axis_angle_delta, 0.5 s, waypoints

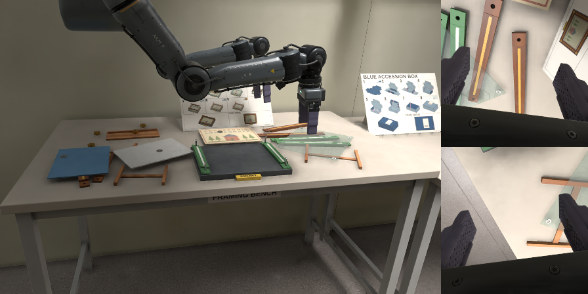R 614 -187 159, 8 2 -100, 15 99 3, 94. L 581 190 158, 13 -4 -99, -9 99 -5, 94. Base. Camera 142 -1151 485, 18 91 -37, 98 -19 3

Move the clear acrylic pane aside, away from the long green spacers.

right position: 0.8 5.9 1.0; rotation: -0.03 0.01 1.00 5.9
left position: 5.5 1.3 1.1; rotation: 0.20 0.39 -0.90 8.8
base: 0.0 0.0 0.0
